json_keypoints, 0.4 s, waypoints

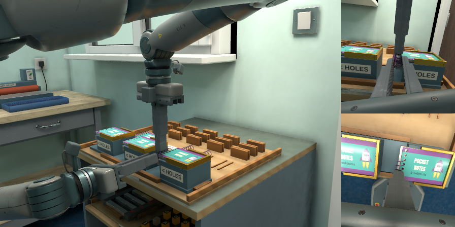R 535 66 100, -1 0 -100, 0 -100 0, 0. L 494 65 74, 100 0 2, -1 -97 25, 19. Base. Camera 42 -500 360, 67 71 -23, 72 -69 -3
{"right": {"points": [535.5, 65.5, 219.6, 534.8, 75.8, 99.6, 534.9, 55.8, 99.6]}, "left": {"points": [373.8, 66.0, 71.2, 493.6, 46.4, 78.6, 494.0, 84.4, 68.8]}, "base": [0.0, 0.0, 0.000]}

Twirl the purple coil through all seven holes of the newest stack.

{"right": {"points": [534.5, 66.1, 219.4, 534.8, 75.7, 99.4, 534.8, 55.7, 99.4]}, "left": {"points": [374.5, 68.4, 72.6, 494.3, 52.6, 60.1, 494.6, 78.8, 87.2]}, "base": [-0.3, -0.7, 0.000]}
